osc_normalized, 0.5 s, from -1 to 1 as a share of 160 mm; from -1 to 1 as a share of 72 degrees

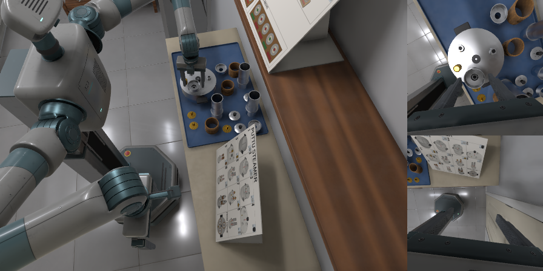R 370 -475 474, 0 0 -100, 0 -100 0, 128. L 454 234 144, 0 0 -100, 99 -12 0, 79. Base. Camera 531 -618 1209, -3 47 -88, 100 -1 -4

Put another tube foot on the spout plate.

[0.001, -0.001, 0.000, 0.000, 0.000, 0.000, -1.00, 0.406, -0.390, 0.112, 0.000, -0.001, 0.184, -0.24, 0.000, 0.000, 0.000]
